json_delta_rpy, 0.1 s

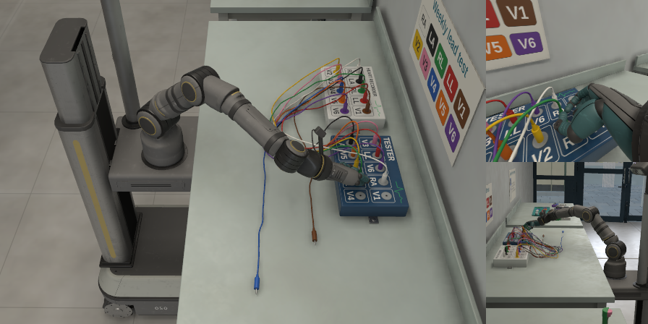R 617 -276 923, 56 56 -61, 72 -70 1, 0, tips 19 31 89, 16 47 90, 5 36 60. Base. Camera 332 -1189 1917, -1 69 -72, 100 1 -1

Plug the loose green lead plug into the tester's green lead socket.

{"arm": {"position": {"x": -2.9, "y": -3.1, "z": 2.3}, "grip": 0.14, "thumb": {"thumb_x": -0.6, "thumb_y": -1.7, "thumb_z": 0.0}, "index": {"index_x": -0.5, "index_y": 1.8, "index_z": 0.0}, "middle": {"middle_x": 0.0, "middle_y": -0.1, "middle_z": 1.4}}}
